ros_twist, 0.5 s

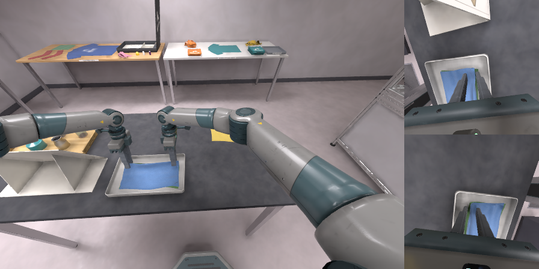R 587 122 31, -26 0 -97, -97 -1 26, 26. L 584 354 31, -26 -1 -97, 97 0 -26, 26. Base. Camera 138 -1 685, 70 -4 -72, -5 -100 0

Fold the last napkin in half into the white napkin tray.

right_twist: {linear: {x: 0.013, y: -0.003, z: 0.052}, angular: {x: 0.00, y: 0.00, z: 0.00}}
right_gripper: {position: 0.026}
left_twist: {linear: {x: 0.014, y: -0.002, z: 0.054}, angular: {x: 0.00, y: 0.00, z: 0.00}}
left_gripper: {position: 0.026}
cmd_vel: {linear: {x: 0.000, y: 0.000}, angular: {z: 0.000}}
